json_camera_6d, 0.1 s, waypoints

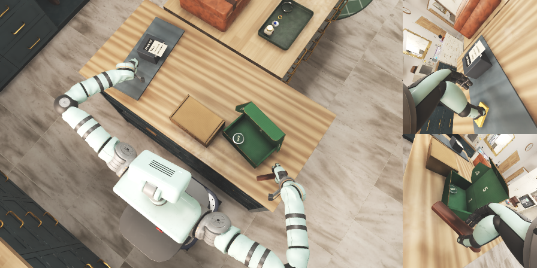R 329 184 1281, 4 27 96, -11 -96 27, 29, tips 12 18 105, 18 58 105, 3 60 105. L -338 -322 1468, -16 25 96, -15 95 -27, 53, tips 13 -7 105, 18 -72 105, 4 -73 105. Base. Camera 1444, -4 -28 -96
{"right": {"position": [0.329, 0.184, 1.281], "rotation": [-0.992, 0.123, 0.012, -0.115, -0.955, 0.272], "gripper": 0.029, "thumb": [0.012, 0.018, 0.105], "index": [0.018, 0.058, 0.105], "middle": [0.003, 0.060, 0.105]}, "left": {"position": [-0.338, -0.322, 1.468], "rotation": [0.976, 0.182, 0.118, -0.145, 0.952, -0.269], "gripper": 0.053, "thumb": [0.013, -0.007, 0.105], "index": [0.018, -0.072, 0.105], "middle": [0.004, -0.073, 0.105]}, "base": [0.000, 0.000, 0.000]}

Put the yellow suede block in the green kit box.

{"right": {"position": [0.329, 0.184, 1.281], "rotation": [-0.992, 0.122, 0.011, -0.115, -0.956, 0.272], "gripper": 0.014, "thumb": [0.013, 0.032, 0.102], "index": [0.017, 0.050, 0.103], "middle": [0.004, 0.055, 0.104]}, "left": {"position": [-0.380, -0.338, 1.476], "rotation": [0.986, 0.035, 0.160, 0.011, 0.960, -0.279], "gripper": 0.054, "thumb": [0.013, -0.006, 0.105], "index": [0.018, -0.073, 0.105], "middle": [0.004, -0.072, 0.105]}, "base": [0.000, -0.001, 0.000]}
